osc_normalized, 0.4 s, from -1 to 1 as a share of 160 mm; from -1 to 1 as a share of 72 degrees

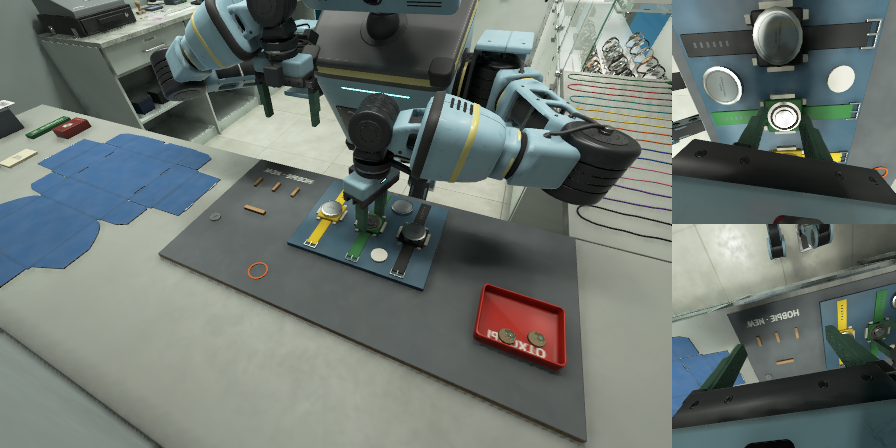R 342 -129 180, 0 0 -100, 0 100 0, 110. L 443 103 46, 0 0 -100, 96 -28 0, 45. Base. Camera 869 262 493, -61 -35 -71, -45 89 -5

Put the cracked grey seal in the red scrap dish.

[0.000, 0.000, 0.000, 0.000, 0.000, 0.000, -1.00, 0.001, 0.000, -0.014, 0.000, 0.000, 0.000, 0.18, 0.000, 0.000, 0.000]
